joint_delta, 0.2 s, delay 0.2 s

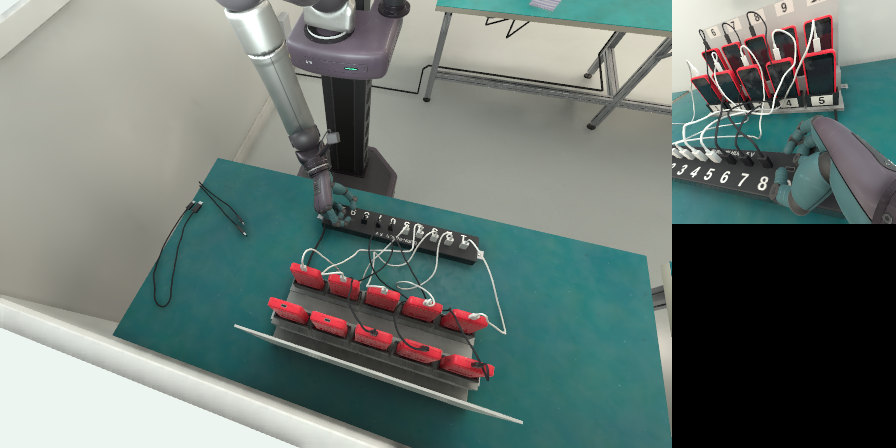R joints 7 63 12 117 142 53 -126, 501 184 51, 7 77 -63, 100 -8 0, 10, tips 17 29 106, 18 65 108, 6 43 74, -10 40 67, -22 40 66. Torso joints 743. Base. Camera 868 287 754, -42 -18 -89, -28 96 -6

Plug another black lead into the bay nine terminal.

R535429488601473531497501t500499500i500500500m500500499r501500499l501500496 B500500500
